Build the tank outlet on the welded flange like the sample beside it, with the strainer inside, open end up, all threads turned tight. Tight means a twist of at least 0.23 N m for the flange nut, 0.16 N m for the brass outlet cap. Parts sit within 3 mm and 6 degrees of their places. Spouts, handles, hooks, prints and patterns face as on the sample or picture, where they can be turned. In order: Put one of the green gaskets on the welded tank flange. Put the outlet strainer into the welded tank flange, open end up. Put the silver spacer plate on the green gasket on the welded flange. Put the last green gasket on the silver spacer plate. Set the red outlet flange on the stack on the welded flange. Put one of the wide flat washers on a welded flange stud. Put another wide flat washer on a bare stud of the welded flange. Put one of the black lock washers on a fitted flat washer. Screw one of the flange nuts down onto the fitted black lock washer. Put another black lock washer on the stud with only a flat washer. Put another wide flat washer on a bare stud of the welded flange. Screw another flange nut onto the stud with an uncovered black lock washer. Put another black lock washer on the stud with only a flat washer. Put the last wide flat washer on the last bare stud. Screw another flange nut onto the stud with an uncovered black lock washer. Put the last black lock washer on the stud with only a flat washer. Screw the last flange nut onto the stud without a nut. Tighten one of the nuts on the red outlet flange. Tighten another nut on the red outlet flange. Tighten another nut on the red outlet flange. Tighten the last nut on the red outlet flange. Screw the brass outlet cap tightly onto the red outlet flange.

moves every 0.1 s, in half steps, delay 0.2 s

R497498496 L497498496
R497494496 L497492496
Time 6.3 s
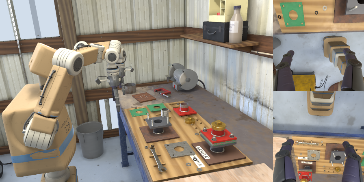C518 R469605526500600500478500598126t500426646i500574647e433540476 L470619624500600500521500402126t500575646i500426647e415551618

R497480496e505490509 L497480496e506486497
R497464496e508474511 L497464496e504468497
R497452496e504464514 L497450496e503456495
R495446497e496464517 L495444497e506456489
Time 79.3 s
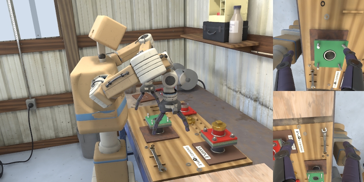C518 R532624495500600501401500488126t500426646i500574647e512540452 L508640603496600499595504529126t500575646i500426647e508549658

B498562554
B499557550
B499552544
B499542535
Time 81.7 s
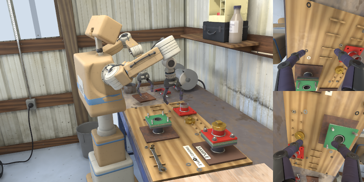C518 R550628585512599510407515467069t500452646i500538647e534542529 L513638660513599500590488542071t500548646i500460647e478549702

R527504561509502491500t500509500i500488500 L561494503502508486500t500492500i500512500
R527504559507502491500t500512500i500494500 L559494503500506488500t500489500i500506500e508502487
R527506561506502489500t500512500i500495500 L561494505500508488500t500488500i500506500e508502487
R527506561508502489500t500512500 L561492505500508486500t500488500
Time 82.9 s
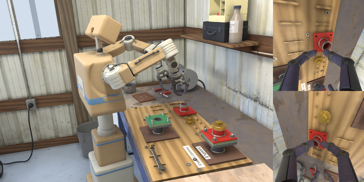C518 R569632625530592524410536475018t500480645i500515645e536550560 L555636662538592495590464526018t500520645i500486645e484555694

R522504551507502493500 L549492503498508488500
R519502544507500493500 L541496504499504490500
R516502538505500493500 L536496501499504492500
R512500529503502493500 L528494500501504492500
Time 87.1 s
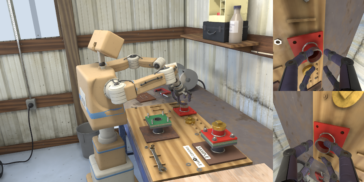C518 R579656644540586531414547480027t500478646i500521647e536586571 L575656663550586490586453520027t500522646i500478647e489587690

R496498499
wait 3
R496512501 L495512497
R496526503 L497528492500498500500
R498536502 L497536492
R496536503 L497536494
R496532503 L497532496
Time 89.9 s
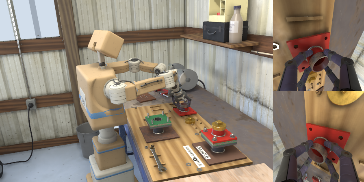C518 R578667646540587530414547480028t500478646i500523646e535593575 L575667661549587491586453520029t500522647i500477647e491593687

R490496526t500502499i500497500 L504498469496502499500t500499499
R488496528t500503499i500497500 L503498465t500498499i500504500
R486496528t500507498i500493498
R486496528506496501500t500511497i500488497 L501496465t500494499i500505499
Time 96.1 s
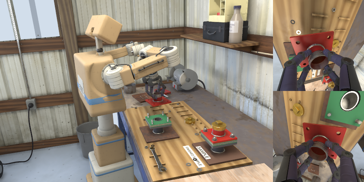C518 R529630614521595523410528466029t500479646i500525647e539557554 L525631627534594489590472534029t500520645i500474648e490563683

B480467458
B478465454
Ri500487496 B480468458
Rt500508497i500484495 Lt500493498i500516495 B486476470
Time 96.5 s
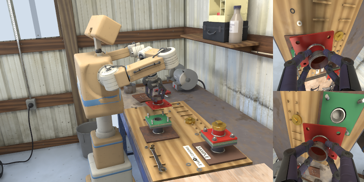C518 R527630592524595521407528475030t500479646i500526647e530557528 L524630606532593486593472525030t500521645i500474648e496562662

Rt500512496i500479494 Lt500491497i500516495 B493487484
Rt500515494i500474491 Li500517495
Rt500516494
Lt500490497i500518494
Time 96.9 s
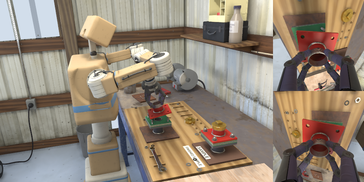C518 R525630576525595520406529482033t500478646i500527647e525557518 L522631589531593483594471517032t500522646i500474647e498563653

Rt500515495
hold
Li500519494
Rt500514495i500476492
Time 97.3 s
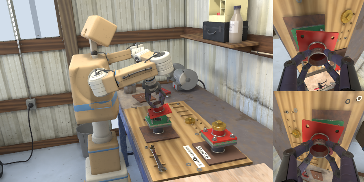C518 R525630577525595519406528482032t500478646i500527647e525557517 L523631590531593483594472518032t500522646i500473647e498563652

hold
hold
L497490482
R491502520 L499500478493500497500
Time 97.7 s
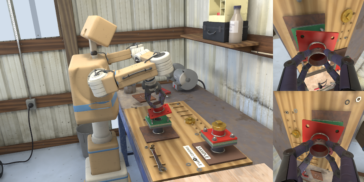C518 R525630577525595519406528482032t500478646i500527647e525557517 L523631590531593483594471518032t500522646i500473647e498563652

R489514524502500500500 L498514476492500497500
R490518528 L498516476
R488512530 L498512476
R488506526t500518494i500476492 L498506474t500485495i500521494
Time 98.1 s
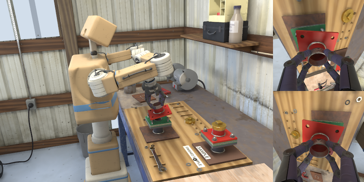C518 R525633577525595518406528482033t500476646i500526647e525559519 L523634589532593482594471518033t500523646i500474647e498565653

Rt500523492i500473491 Lt500481493i500524492
R488498526t500525491i500471490 Lt500477492i500527491
R488498526506496497500t500526490i500471489 L498498474i500528490
Lt500476491
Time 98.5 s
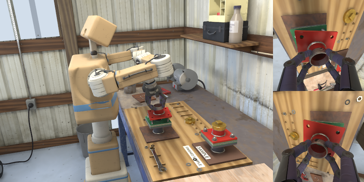C518 R525635577524595517405527483034t500473647i500524645e526560519 L523635589531593482594472519034t500526647i500476646e498566653

hold
Lt500477491
R488496528506490501500 L496496474493500497500
R488496530505486503500 L496496474492494501500
R488494530505484505500 L496496474492490503500
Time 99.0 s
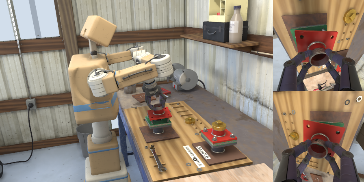C518 R525635578524595517405527483034t500473647i500524645e526560519 L523635589531593482594473520034t500526647i500476646e498566653

R486494530505484505500 L496494474492490501500t500476491i500530489
R486492530505482505500 L496492472492490501500
R484490531505484507500 L498490472492490503500
R484492529507488505500
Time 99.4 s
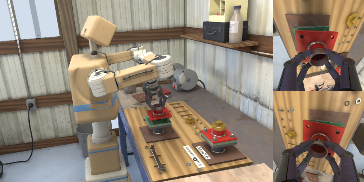C518 R525635578518597517406522474034t500474647i500525646e526561517 L522635590528595484593477528033t500525646i500475646e498566652

L500492474t500479492i500530488
L500492474493500495500t500481493i500529489
hold
hold
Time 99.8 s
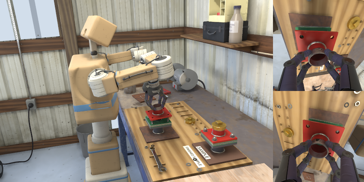C518 R525635578515597517407520470034t500475646i500526646e526561517 L522635590526595484593480531033t500523646i500474647e498566651

Lt500482494i500527490
R487488532505496507500 L503488477492500501500
R489486532504496514500 L503484481489500508500
R487486532t500522492 L503486479491502507500
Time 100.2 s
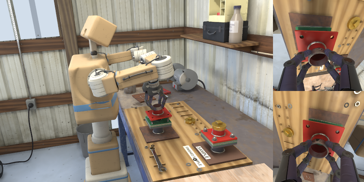C518 R525635578513598517407518469033t500476646i500526647e526561517 L522635590525596484593481532033t500523646i500473647e498566651

L503488477492502501500
Rt500520493i500470489 Lt500484495i500527491
Li500526491
R486488526507498503500 Lt500485495i500525491
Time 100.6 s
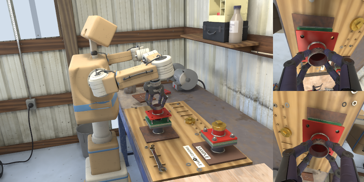C518 R525634579510598516406514469033t500477646i500526647e526561517 L522635590520596483594486532033t500522646i500473647e498567652

R490488526509496509500t500519493i500471489 L504484473494500503500t500486495i500525492
R492486525512494512500 L506482473497498508500i500524492
Ri500472490 Lt500487495
R486488528509496505500 L502488475
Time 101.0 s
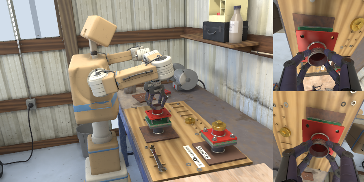C518 R526634579505598517406511468033t500477646i500527647e526562515 L522634590517597484594489533033t500522646i500473647e498565651

hold
hold
R485490533507498503500 L501488480494502499500t500485495i500526491
R487490532507498505500 L501488482494502501500
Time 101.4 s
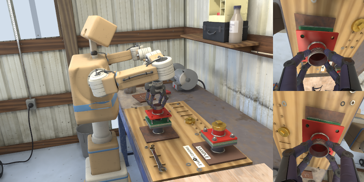C518 R526634578504598518406510468033t500477646i500527647e526562515 L522634590516598484594490533033t500523646i500473647e498565650

L501488482
R484490531 L501490480
R484492531 L501492480
R484496529 L501496480
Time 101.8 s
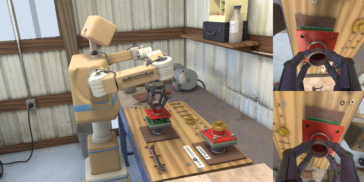C518 R526634579503598518405508469033t500477646i500527647e526562515 L522634590514598484594492533033t500522646i500473647e498565650

R486500528 L501500478
R486502528 L500502476
R486500526 L500500476
hold
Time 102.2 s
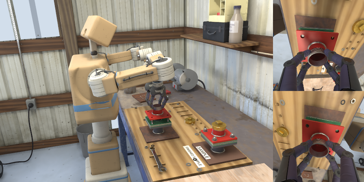C518 R526636579503598518405508469033t500477646i500527647e526563515 L522636591514598485594491533033t500522646i500473647e498566651

R486496528
hold
hold
R484492529 L500490476
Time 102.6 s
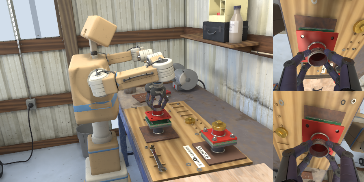C518 R526637579502598518405508469033t500477646i500527647e526564515 L522637591514598485594492533033t500522646i500473647e498567651

R484500529 L500498476
R486510528508498503500 L502508473
R486514528 L502512473
R486512528 L502510473
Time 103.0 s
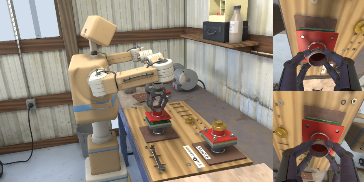C518 R526639579502598518405508469033t500477646i500527647e527565515 L522639590514598485594491533033t500522646i500473647e499568651

R486508528508496501500 L502506473493502497500
R486502528 L502498473
hold
hold
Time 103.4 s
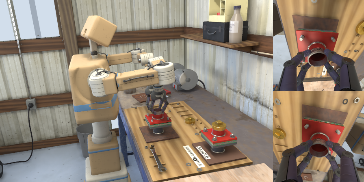C518 R526643579502598519405508468033t500477646i500527647e527568515 L522643590514598485594491533033t500522646i500473647e499570650

R489492520 L498492486
R491492507e500492488 L495492497e498494512
R495492497e497482480 L491492507e499482518
R498490488t500518494i500474491e496474474 L488488516t500486495i500523492e497476523
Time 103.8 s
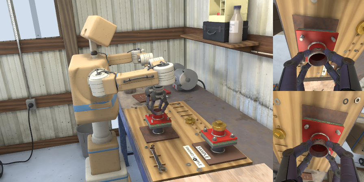C518 R526643579502598520406508468032t500477646i500526647e527567513 L522643591515598484594491533032t500522646i500474647e499570652

R499480492t500514495i500481493e494468485 L492472513t500490496i500517494e494462517
R496468503502500500500t500502500i500492498e493460495 L494456511500500500500t500499500i500505499e490448512
R497460507t500494502i500503502e490456499 L485448537502502502500t500512504i500486505e482430531
R496458503t500487505i500515506e490462497 L474448569503504504500e472422555
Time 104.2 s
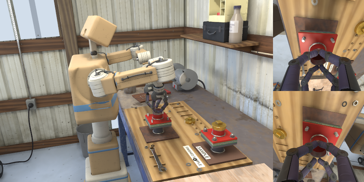C518 R526639576502598522406509468000t500491641i500506641e526561510 L521638593515597483594491533000t500510642i500493641e497562656

R496468503i500515505 L472464573505504505500t500509503i500488504e472440559
L482484541
R500496498
R499498496t500499500
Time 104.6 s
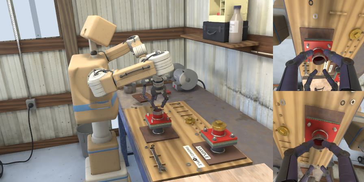C518 R526634577502598522406509468024t500479646i500520646e524555509 L516631605513598485595492530026t500522646i500479646e493550665

hold
hold
L496498503
R501498492 L494498511
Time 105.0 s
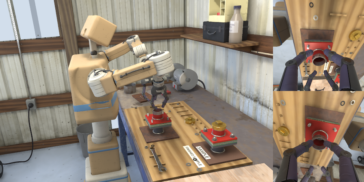C518 R526634577501598522406509468026t500478646i500521647e524555509 L516631605512598485595493530027t500522646i500479647e493550665

R504496483 L492494517e492488515
R500480486 L492474515e484468513
R497468496e492474497 L490456516e480462513
R495478507498500498500e490472518 L478452546505502503500
